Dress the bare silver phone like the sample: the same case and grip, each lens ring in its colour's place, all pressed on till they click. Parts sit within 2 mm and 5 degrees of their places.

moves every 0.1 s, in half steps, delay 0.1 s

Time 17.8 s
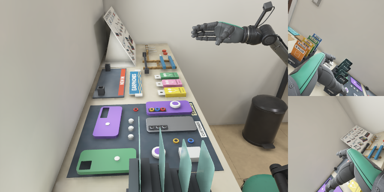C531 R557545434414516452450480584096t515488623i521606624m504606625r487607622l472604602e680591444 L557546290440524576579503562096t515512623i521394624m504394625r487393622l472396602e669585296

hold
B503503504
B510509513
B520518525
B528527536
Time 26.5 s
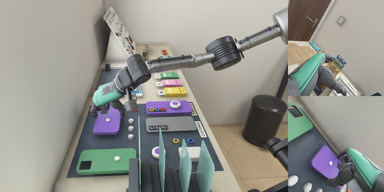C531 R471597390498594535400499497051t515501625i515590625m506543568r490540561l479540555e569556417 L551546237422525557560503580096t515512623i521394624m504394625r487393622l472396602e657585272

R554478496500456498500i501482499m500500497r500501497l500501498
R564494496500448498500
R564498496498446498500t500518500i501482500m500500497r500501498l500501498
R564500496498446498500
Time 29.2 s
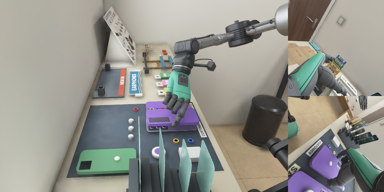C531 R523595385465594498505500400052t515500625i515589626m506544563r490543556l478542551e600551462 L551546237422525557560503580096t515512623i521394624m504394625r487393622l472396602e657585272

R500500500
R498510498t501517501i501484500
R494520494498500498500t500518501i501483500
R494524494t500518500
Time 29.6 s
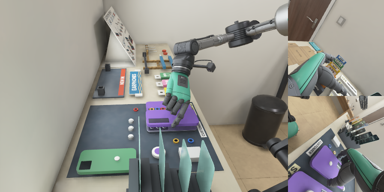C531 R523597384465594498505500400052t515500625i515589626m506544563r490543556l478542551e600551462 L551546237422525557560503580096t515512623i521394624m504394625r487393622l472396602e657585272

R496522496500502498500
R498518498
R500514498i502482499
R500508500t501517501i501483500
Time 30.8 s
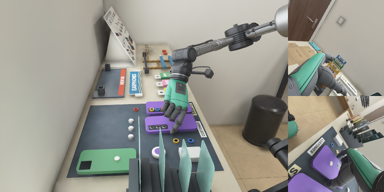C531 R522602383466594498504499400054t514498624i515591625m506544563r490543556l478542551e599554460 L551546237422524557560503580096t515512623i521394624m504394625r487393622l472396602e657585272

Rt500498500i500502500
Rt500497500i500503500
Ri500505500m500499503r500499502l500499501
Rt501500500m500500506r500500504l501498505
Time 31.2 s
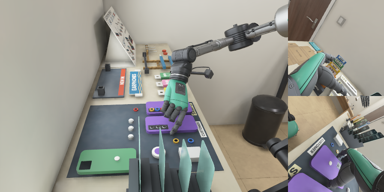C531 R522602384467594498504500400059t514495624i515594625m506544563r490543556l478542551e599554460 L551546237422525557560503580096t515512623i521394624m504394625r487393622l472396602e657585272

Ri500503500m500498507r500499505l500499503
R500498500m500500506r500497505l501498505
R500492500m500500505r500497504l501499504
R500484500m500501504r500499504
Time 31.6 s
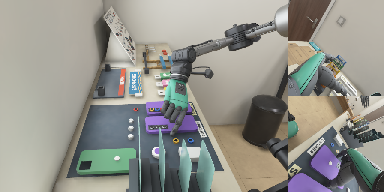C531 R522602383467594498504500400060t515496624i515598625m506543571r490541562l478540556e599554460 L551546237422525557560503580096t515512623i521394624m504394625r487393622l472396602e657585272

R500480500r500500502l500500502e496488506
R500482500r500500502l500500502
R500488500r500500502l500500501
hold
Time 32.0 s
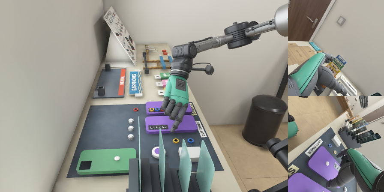C531 R522598383467594498504499400060t515496624i515598625m506544574r490540565l478539559e598552461 L551546237422525557560503580096t515512623i521394624m504394625r487393622l472396602e657586272

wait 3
Rt500506500i500494500
R500500502t500509498i500489494
R498500502t500512492i500488492
R496502502t500512485i501489485
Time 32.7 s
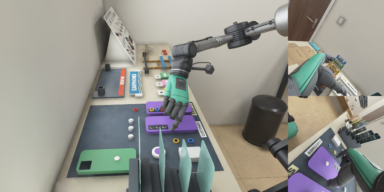C531 R522598384467594498504499400052t515501624i515591625m506544574r490540566l479539560e598552461 L551546237422525557560503580096t515512623i521394624m504394625r487393622l472396602e657586272

R494502500500498498500t501511484i501494490
R494500502t500504491i500496492
R496500502t500503497i500498500
R496500502t500510499i501490499m500500498r500500498l500500498
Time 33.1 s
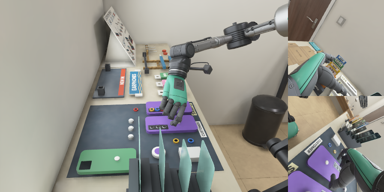C531 R521598384467595498505499400032t516515608i516580611m506544574r490540566l479539560e597552461 L551546237422525557560503580096t515512623i521394624m504394625r487393622l472396602e657586272

Rt500502500i500498500m500499500r500500499l501500500
R498500500t500508498i501492496m500500498r500500498l500500499
R500510500t501511497i502489495m500500497r500500497l501500497
R500518500t502515495i503486493m500500497l501500497
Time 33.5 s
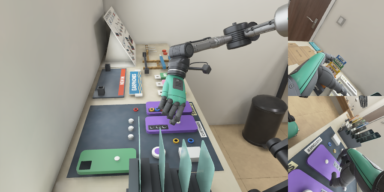C531 R520598384467595498504499400024t516520608i516574610m506543573r490540565l479539559e597552460 L551546237422525557560503580096t515512623i521394624m504394625r487393622l472396602e657586272

R502526500t500493500i499508500m500500502r500500502l500500502
R500528500i498513502m500500502r500500502l500500502
R500528500t499486502m500500503
R500524500m500500502r500500501l500500501
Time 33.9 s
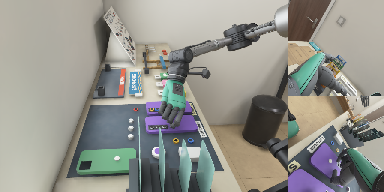C531 R520604384468595498505499400021t516522606i517573607m506543573r490540565l479539559e598554460 L551546237422525557560503580096t515512623i521394624m504394625r487393622l472396602e657586272

R500532502t499494501i499504501
R500536504t500494501
R500536504t500493501i499505502
Rt501492502i499505503
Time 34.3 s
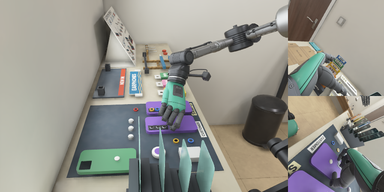C531 R520604384466594498504499400024t515520606i516575606m506543574r490540566l478539559e598555459 L552546237422524557560503580096t515512623i521394624m504394625r487393622l472396602e657585272

Rt501491502i499505503
Ri499506504
Rt502490502
Ri498507504
R498536506t502488502i498509504
R498526506t502487502i498510504
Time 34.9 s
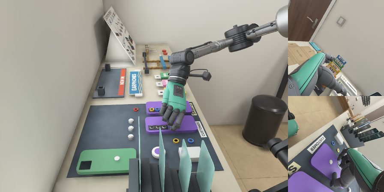C531 R521604383466594498504500400025t515519607i516575606m506543575r490540566l478539559e598555459 L552546237422524557560503580096t515512623i521394624m504394625r487393622l472396602e657586272

R498510506t503487502i498510504
R494480502t503486501i498510503
R492452490i499507502
R482450452500498502500t500501499i500499499
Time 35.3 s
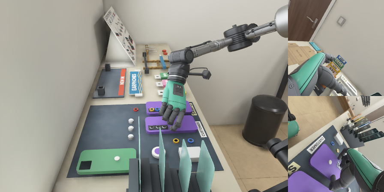C531 R520602384468595499504500400040t517509609i515584610m506543575r490540566l478539559e597554459 L551546237422525557560503580096t515512623i521394624m504394625r487393622l472396602e657586272

R474470418500496502500t499508499i501494498
R465490400500494502500t498509499i501493498
R463498400t499506499
R467504408500496502500
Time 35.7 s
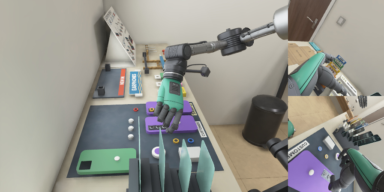C531 R515595369467594498507500400035t516512608i515581609m506543575r490540566l478539559e587557450 L551546237422524557560503580096t515512623i521394624m504394625r487393622l472396602e657586272

R474508420e458504436
R484516450500498502500
R494522482
R500518498
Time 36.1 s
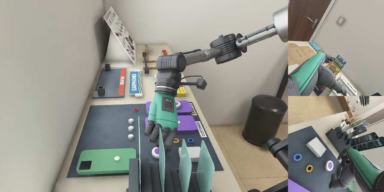C531 R509597352467594497509500400032t516515608i516579608m506543575r490540566l478539559e578558436 L551546237422525557560503580096t515512623i521394624m504394625r487393622l472396602e657585272

hold
hold
hold
hold
R500506502
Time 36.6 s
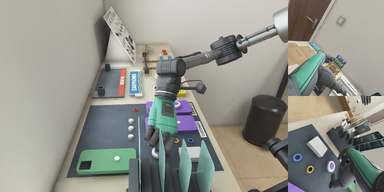C531 R509600352466594497509500400032t516515608i516579608m506543575r490540566l478539559e578559436 L551546237422524557560503580096t515512623i521394624m504394625r487393622l472396602e657585272

R500516502
R500522500
R500524500
R500522500
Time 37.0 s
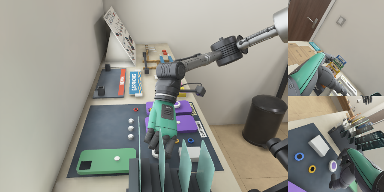C531 R509602352466594497509500400032t516515608i516579608m506543575r490540566l478539559e579560436 L551546237422525557560503580096t515512623i521394624m504394625r487393622l472396602e657585272

R500516500
R500508500498500500500
hold
hold
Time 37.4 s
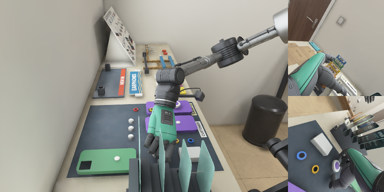C531 R509606352466594496509500400032t516515608i516579608m506543575r490540566l478539559e580561435 L551546237422525557560503580096t515512623i521394624m504394625r487393622l472396602e657585272

hold
Rt501505499i501495499
hold
hold
Rt500504499i500495500
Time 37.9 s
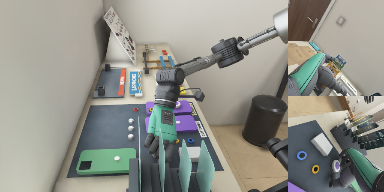C531 R509606352466594496509499400027t516518607i516576608m506543575r490540566l478539559e580561435 L551546237422525557560503580096t515512623i521394624m504394625r487393622l472396602e657585272

Ri500495500
Rt500503500i500495500
Rt500498500i500499500
Rt500502499i501496498m500500498r500500499l500500499
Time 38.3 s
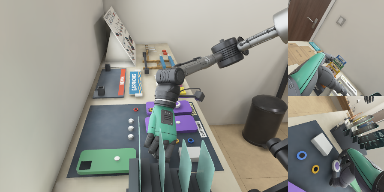C531 R509606352466594496509499400021t516521606i517571608m506543575r490540566l478539559e580561435 L551546237422525557560503580096t515512623i521394624m504394625r487393622l472396602e657585272

Rt500507498i501492497m500500497r500500497l501500497
Rt501511497i502490496
R500494500m500500497r500500497
R502486500t502512497i502489496m500500497r500500497l501501498
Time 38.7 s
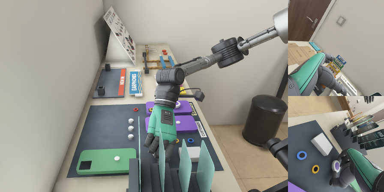C531 R509606352466594496509499400020t516522606i517569607m506543572r490540563l479539557e580561435 L551546237422525557560503580096t515512623i521394624m504394625r487393622l472396602e657585272

R504472508t501512497m500500497l501501498
R510460518m500500497r500500497l500500498
R522460540500502500500m500500497r500500497l500500498
R538478570
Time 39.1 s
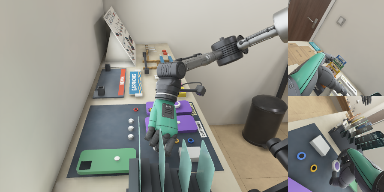C531 R510601354466594496509499400019t517523606i517570607m506544569r490540561l479540555e580560438 L551546237422524557560503580096t515512623i521394624m504394625r487393622l472396602e657585272

R551494588500502500500i502488496m500500497r500501498l500501498
R553498594500502500500
R551502590500504498500m500500497r500501498l500501498
R546506582
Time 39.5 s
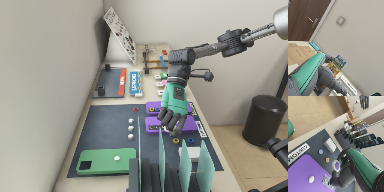C531 R519597371465594497507499400019t517523606i518570607m506544565r490540558l479540553e591556453 L551546237422524558560503580096t515512623i521394624m504394625r487393622l472396602e657585272

R534510562
R518516534m500501499r499502499l500501499
R508516514
hold
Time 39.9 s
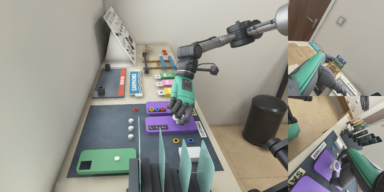C531 R527599384466594497506499400019t517523606i518570607m506544563r490541556l478541551e602551463 L551546237422524557560503580096t515512623i521394624m504394625r487393622l472396602e657585272

hold
hold
hold
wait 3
R500506498500502500500
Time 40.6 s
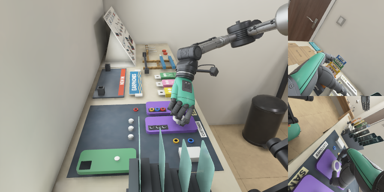C531 R527601385466594497506500400019t517523606i518570607m506545563r490542556l478542551e602551464 L551546237422525557560503580096t515512623i521394624m504394625r487393622l472396602e657585272

R500512496
R500514498
R500510500502500502500
R500506500
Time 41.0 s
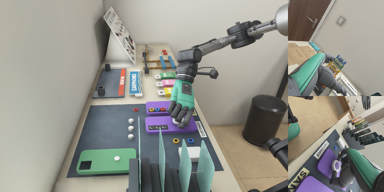C531 R527603384466594498505500400019t517523606i518570607m506545563r490542556l478542551e602552463 L551546237422525557560503580096t515512623i521394624m504394625r487393622l472396602e657585272

R500504500500500500500
hold
hold
Rt502508498i501491497
R500502500t500503499i500497499
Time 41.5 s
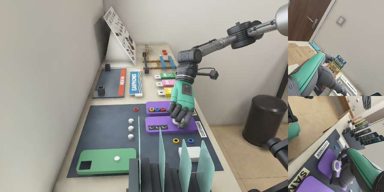C531 R527603384466594498505500400019t516523606i518570607m506545563r490542556l478542551e602552463 L551546237422524557560503580096t515512623i521394624m504394625r487393622l472396602e657585272

Rt500499500i500501500
Rt499498500
Rt499497500i500501500
Rt499497500i500502500
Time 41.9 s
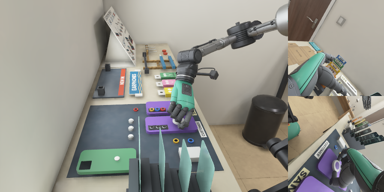C531 R527603384466594498505500400021t517522606i517572607m506545563r490542556l478542551e602552463 L551546237422524557560503580096t515512623i521394624m504394625r487393622l472396602e657585272

R500500500t498495501i499505500m500500502r500499501l500499501
Rt500496500i499505500m500499506r500497503
Rt500498500r500498506l501498505
Rt501500500m500500506l501499504
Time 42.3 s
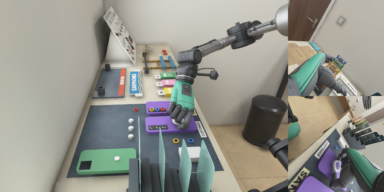C531 R527603384466594498505500400028t515517607i517576607m506544565r490541557l478541551e602552463 L551546237422525557560503580096t515512623i521394624m504394625r487393622l472396602e657585272

R500498500m500500506l501499506
R500492500m500500505r500500502
R500486500r500500502l500499504
R500480500r500500502l500500502
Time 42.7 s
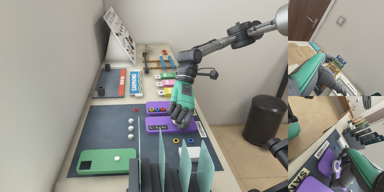C531 R527603384466594498505500400028t516517607i516577607m506544573r490540562l479540557e602552463 L551546237422525557560503580096t515512623i521394624m504394625r487393622l472396602e657585272

R502478500m500500501r500500502l500500501
R502486500r500500502
Rr500500502
hold
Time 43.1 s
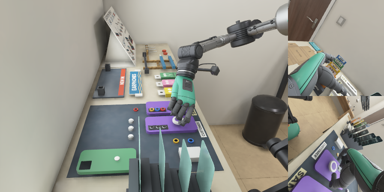C531 R527599384466594498505500400028t516517607i516577607m506544574r490540565l478539559e602551464 L551546237422525557560503580096t515512623i521394624m504394625r487393622l472396602e657585272

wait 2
R498498500t501506499i500495500
Rt502512499i501489500
R498498502t501512500i501488501
Rt501508500i501490500
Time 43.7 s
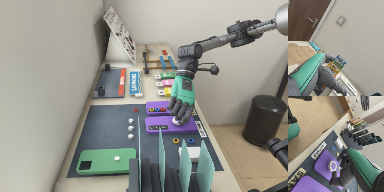C531 R527599384466594498505500400018t517524606i517570608m506544574r490540566l478539559e602551463 L551546237422525557560503580096t515512623i521394624m504394625r487393622l472396602e657585272

R498500502
Rt500502500
R500508500t500496499i501496498
R500516500t500507496i502487494m500500498r500500498l501500498
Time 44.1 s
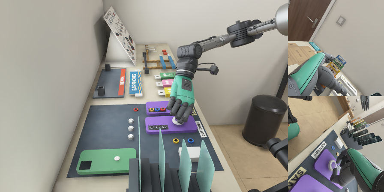C531 R526599384466594498505500400008t517531606i518563608m506543574r490540566l478539559e602551463 L551546237422525557560503580096t515512623i521394624m504394625r487393622l472396602e657585272

R500522500t500501500i500500501m500500501r500501500l501500500
R502526500t501505499i501497500m500500499r500500499l500500499
R502532502t502509498i501496499m500500497r500500497l500500498
R502538502t502507499i500498500r500500497e498504498
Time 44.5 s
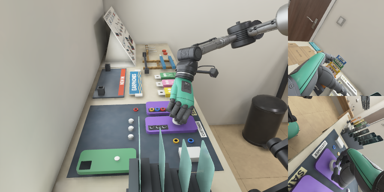C531 R526601384465594498505499400001t517534603i519556604m506543574r490540565l479539558e602552463 L552546237422524557560503580096t515512623i521394624m504394625r487393622l472396602e657585272

R502538502t501504500i499500502m500500497r500500497l501501497
Rt501499503i499503505m500500497r500500497
Rt501496504i499505506m500500497l501501498
Rt501495504i499506506m500500497r500500497l500500498
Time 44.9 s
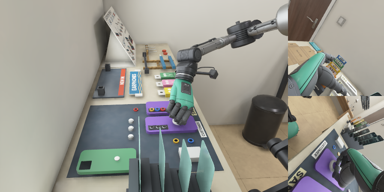C531 R526602384465594497505499400000t517539601i520554601m506543569r490540561l479540555e601552463 L552546237422524557560503580096t515512623i521394624m504394625r487393622l472396602e657586272

R504534506i498506506m500500497r500501498l500500498
Rt501494504i498507506m500501499l500500499
R504532506t501494505r500501500l500500501
R504520508t501492505i498509507m500500502r500500502
R504504508t500488507i497512507m500499505r500500504l500499504
R500472506t500488505i497513506m500500505
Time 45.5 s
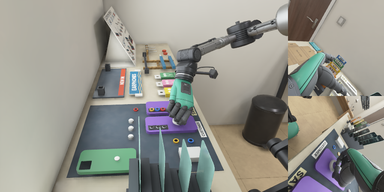C531 R526601384465594497505499400000t517538602i520555602m506544567r490541560l478540554e601551463 L551546237422524557560503580096t515512623i521394624m504394625r487393622l472396602e657586272

R490442508t500489505i498512505m500501504r500500502l500500503
R456444526t500494500i499505501m500500504r500500502l500500502
R426468548t500498499r500500502
R410490559500502500500t500500499
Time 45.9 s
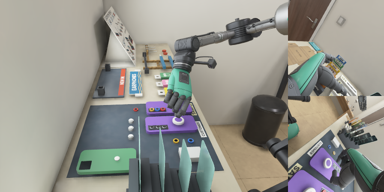C531 R522593387466594498505500400017t517525607i517569608m506544572r490541563l478540558e600549464 L551546237422524557560503580096t515512623i521394624m504394625r487393622l472396602e657586272

R406498561r500500502l501500501
R406500559500504502500
R412504557
R430522544
